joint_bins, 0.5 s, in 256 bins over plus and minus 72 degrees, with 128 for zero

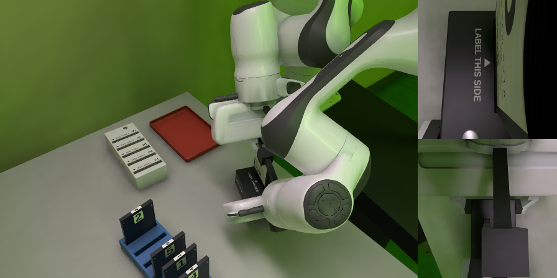R joints 49 -3 -9 142 43 23 -73, 464 -24 134, 12 45 -88, 97 -25 0, 7. L joints 82 25 -54 130 81 59 -133, 486 27 38, -16 -62 -77, -97 25 0, 65. Camera 839 413 684, -36 -64 -67, -87 49 0

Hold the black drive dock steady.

128 129 128 128 130 127 127 1 128 128 128 128 128 128 128 175
